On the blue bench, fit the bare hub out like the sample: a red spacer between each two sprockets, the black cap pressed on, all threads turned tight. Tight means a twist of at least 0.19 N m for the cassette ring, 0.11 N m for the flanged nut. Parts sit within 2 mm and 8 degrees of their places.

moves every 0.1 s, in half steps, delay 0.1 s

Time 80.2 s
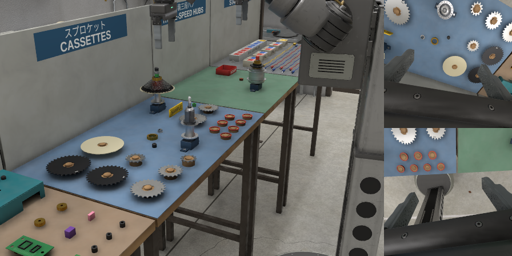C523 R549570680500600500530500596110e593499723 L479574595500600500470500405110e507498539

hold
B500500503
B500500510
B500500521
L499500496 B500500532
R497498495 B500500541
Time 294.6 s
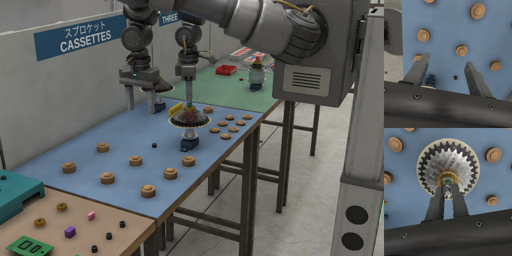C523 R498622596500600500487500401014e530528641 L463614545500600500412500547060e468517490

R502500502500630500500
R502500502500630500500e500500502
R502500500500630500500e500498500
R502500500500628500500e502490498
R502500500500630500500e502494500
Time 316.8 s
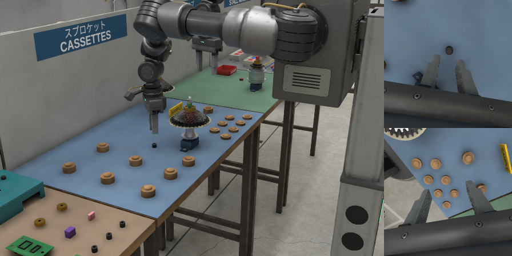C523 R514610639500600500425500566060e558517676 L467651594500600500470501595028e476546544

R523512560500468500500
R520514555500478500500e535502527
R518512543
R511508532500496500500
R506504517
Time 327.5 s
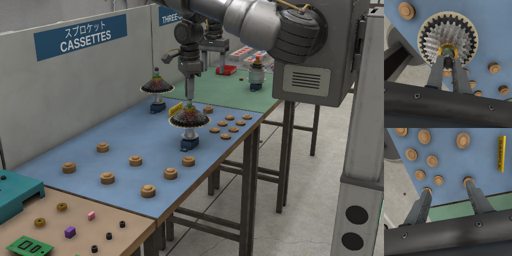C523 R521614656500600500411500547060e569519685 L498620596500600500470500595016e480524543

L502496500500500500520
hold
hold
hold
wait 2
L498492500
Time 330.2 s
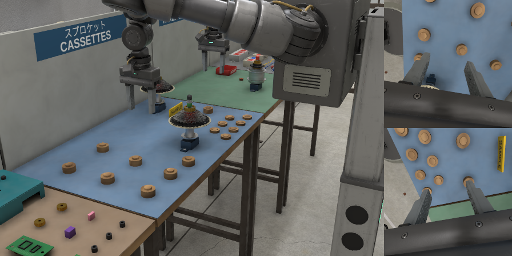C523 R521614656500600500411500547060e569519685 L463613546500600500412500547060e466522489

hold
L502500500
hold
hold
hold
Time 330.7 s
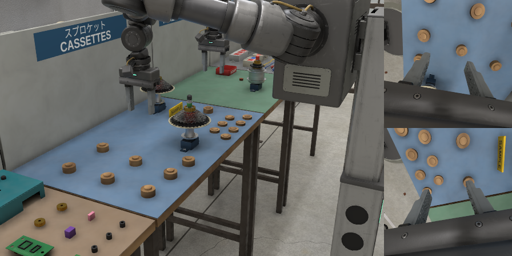C523 R521614656500600500411500547060e569519685 L463614545500600500412500547060e466523488

hold
hold
hold
hold
hold
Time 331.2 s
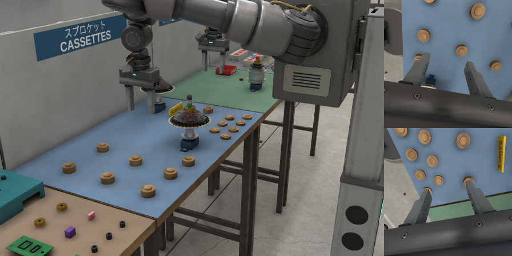C523 R521614656500600500411500547060e569519685 L463614545500600500412500547060e466523488

done
